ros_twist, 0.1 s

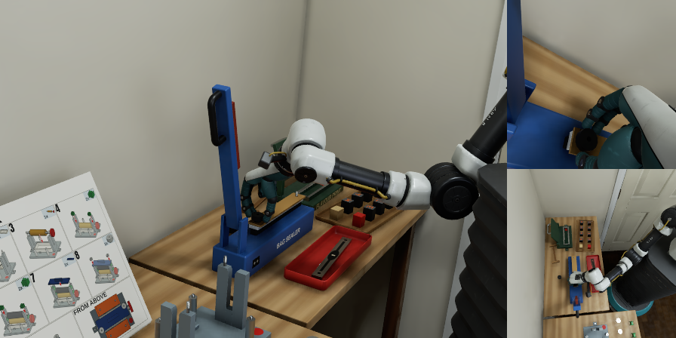R 531 -314 107, -1 0 -100, 66 -75 -1, 29, tips 14 25 124, 23 68 125, 6 70 126, -10 43 56, -22 41 51. Base. Camera 715 1134 748, -11 -93 -34, -99 9 7

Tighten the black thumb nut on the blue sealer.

twist: {linear: {x: -0.009, y: -0.009, z: 0.004}, angular: {x: 0.01, y: 0.01, z: 2.04}}
gripper: {position: 0.039}
thumb: {thumb_x: 0.000, thumb_y: 0.000, thumb_z: 0.000}
index: {index_x: 0.000, index_y: 0.000, index_z: 0.000}
middle: {middle_x: 0.000, middle_y: 0.000, middle_z: 0.000}
ring: {ring_x: 0.000, ring_y: 0.027, ring_z: 0.014}
little: {little_x: -0.001, little_y: 0.008, little_z: 0.022}
cmd_vel: {linear: {x: 0.000, y: 0.000}, angular: {z: 0.00}}
